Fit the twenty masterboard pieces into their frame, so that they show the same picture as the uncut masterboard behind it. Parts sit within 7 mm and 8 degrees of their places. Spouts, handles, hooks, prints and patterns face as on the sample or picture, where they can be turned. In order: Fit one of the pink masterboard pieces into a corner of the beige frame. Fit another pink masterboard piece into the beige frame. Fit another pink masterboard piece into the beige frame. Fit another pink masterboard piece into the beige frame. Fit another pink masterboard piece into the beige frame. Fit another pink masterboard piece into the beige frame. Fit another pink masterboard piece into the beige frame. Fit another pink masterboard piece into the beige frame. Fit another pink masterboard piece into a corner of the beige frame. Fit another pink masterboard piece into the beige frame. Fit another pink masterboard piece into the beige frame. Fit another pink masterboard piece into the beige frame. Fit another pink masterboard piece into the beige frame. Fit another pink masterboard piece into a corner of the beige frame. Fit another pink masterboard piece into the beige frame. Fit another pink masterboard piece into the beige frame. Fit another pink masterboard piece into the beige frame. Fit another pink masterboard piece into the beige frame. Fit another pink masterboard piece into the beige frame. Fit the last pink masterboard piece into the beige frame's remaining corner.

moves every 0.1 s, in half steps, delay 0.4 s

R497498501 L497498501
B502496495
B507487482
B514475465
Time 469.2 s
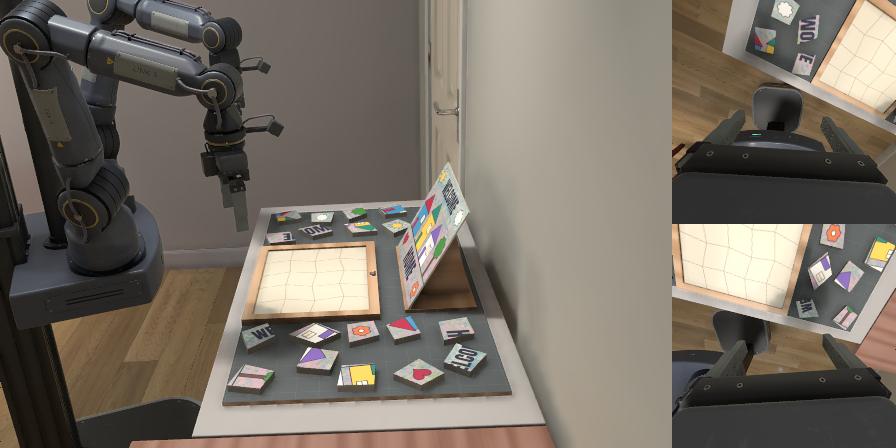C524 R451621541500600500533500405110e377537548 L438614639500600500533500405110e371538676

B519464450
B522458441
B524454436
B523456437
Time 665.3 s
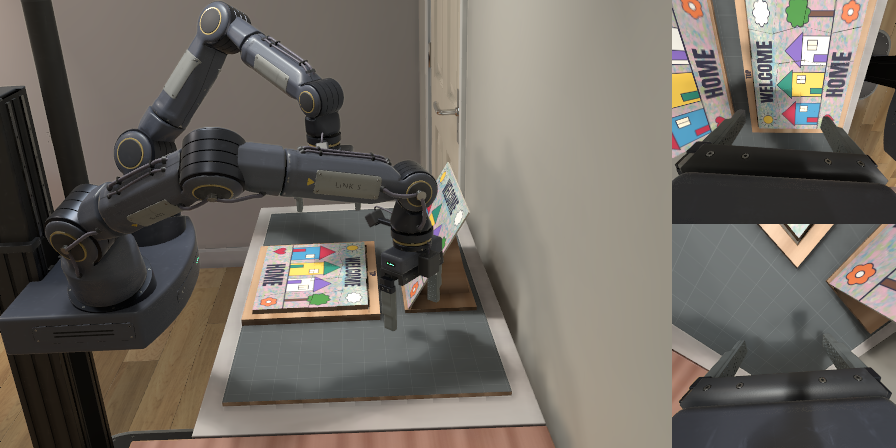C524 R527660515499600500568500573110e453582498 L491640590500600500400500510110e439552642

hold
hold
hold
hold
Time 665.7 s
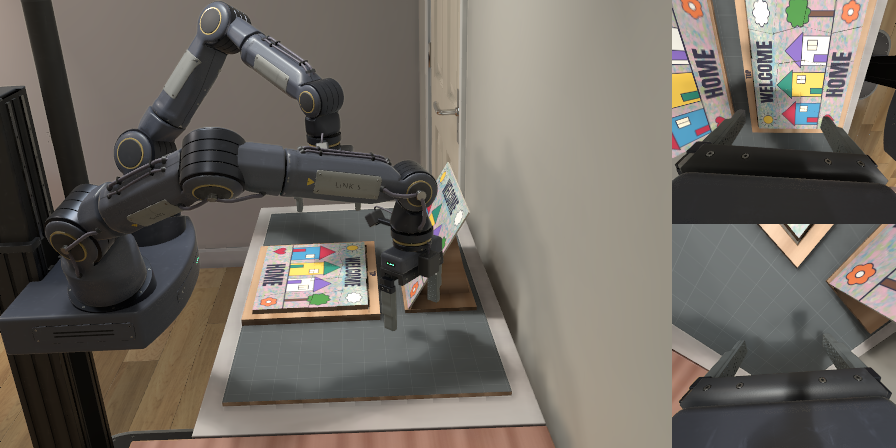C524 R527660515499600500568500573110e452582498 L491640590500600500400500510110e439552642

done
